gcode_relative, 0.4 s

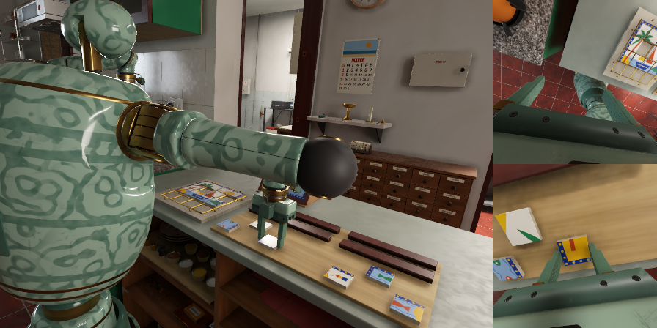R 342 -374 26, 0 0 -100, -10 -99 0, 51. L 400 304 294, 0 0 -100, 0 -100 0, 110. Base. Camera -278 -662 413, 82 50 -26, 53 -84 6

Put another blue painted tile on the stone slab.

T1 G91 G1 X0.0 Y2.9 Z15.6 A0.0 B0.0 C0.0 S45.2
